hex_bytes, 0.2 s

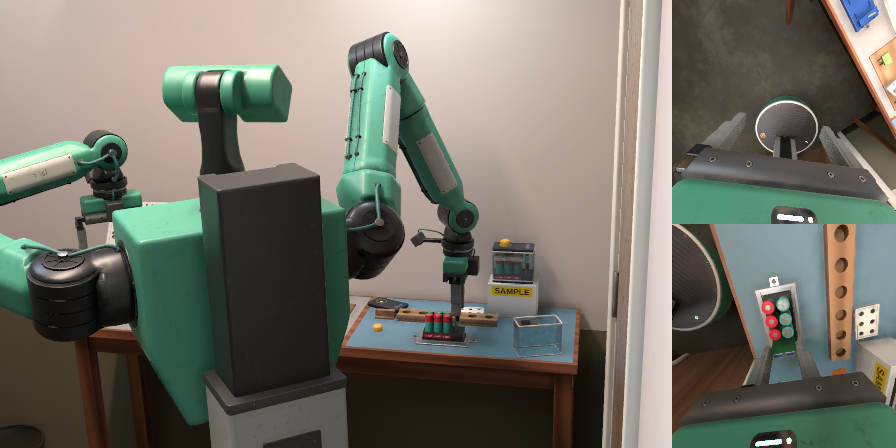R 232 724 1817, -1 100 0, 28 0 96, 35. L -454 526 1671, 0 100 0, 91 0 41, 110. Camera 806, -1 28 96, 100 5 0

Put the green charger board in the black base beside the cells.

80E804842800800800C4C804802802800800800000
